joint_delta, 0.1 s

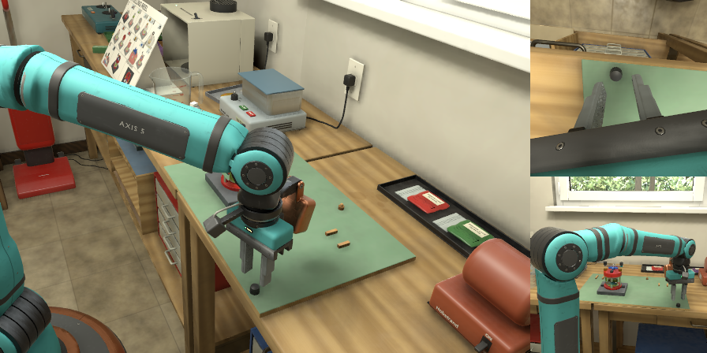R joints 58 -3 105 0 77 -59, 356 -478 56, 0 0 -100, -1 100 0, 34. Camera -95 -883 621, 64 57 -52, 69 -72 6

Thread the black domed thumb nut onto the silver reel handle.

R506502504497492479500
